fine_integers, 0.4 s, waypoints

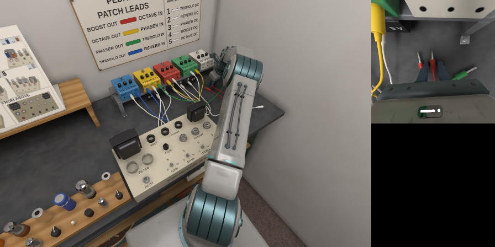R 641 -438 19, 34 7 -94, 18 -98 0, 24. Base. Head -30 50. Camera -10 111 665, 56 -32 -76, -50 -87 0
64056,-43829,1913,-30464,-2826,-5373,2352,0,0,0,-5225,8662

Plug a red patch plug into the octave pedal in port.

64018,-43809,1374,-30466,-2835,-5375,2352,0,-1,-2,-5221,8662
